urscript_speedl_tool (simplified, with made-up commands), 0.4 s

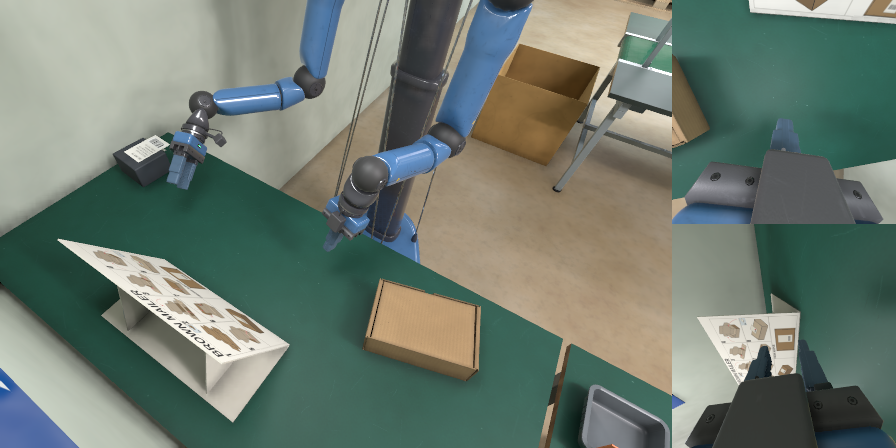R -383 690 686, -22 50 -84, 13 86 48, 40. L 22 717 515, -33 93 -15, -69 -13 71, 0. Base. Camera 841, 4 78 63, 100 -5 0

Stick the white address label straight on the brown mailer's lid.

right: speedl(in_tool([0.000, 0.000, 0.000, 0.00, 0.00, 0.00]), a=5)
right: rq_move(146)
left: speedl(in_tool([0.000, 0.000, 0.000, 0.00, 0.00, 0.00]), a=5)
left: rq_move(255)
set_base([-0.104, -0.057, -0.563])
